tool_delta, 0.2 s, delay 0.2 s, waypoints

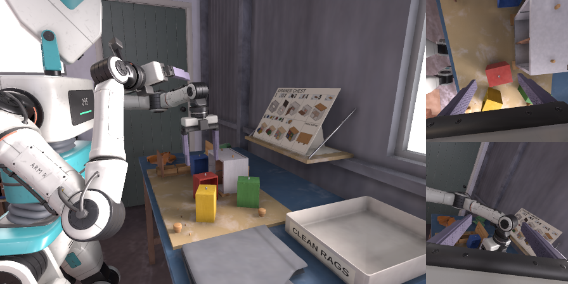R -146 -12 802, 31 7 95, 92 -28 -28, 128. L -43 272 900, 5 100 3, 91 -6 41, 106. Base. Camera 448, 0 22 98, 100 0 0

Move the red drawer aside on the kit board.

R500500500 L498490520506500492500 B500500500
